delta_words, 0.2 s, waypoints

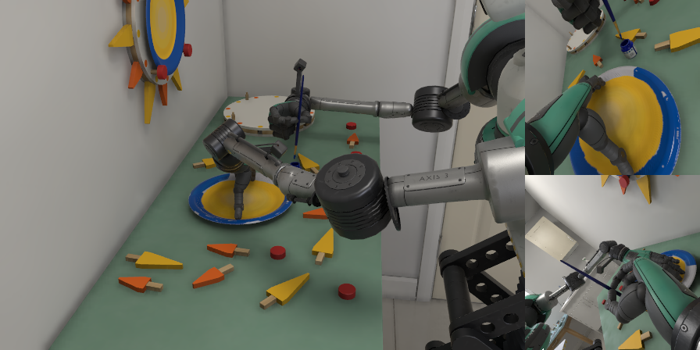R 70 452 1115, 41 -4 -91, -91 -7 -41, 0, tips 18 38 106, 19 53 108, 7 45 62, -10 43 56, -22 42 51. L -54 601 1038, 0 100 1, -12 1 -99, 96, tips 14 37 106, 21 -130 107, 5 -131 108, -13 -131 105, -31 -125 83. Base. Camera 603, -1 46 89, 100 3 0

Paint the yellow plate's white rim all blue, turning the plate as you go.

R left 2 down 3 near 10 tipaway 6 ccw 6 tipleft 5t502521489i507476472r500500500l500500500 L down 5 near 1 tipnear 1t500500500i500500500m501501501r500500500l500500500
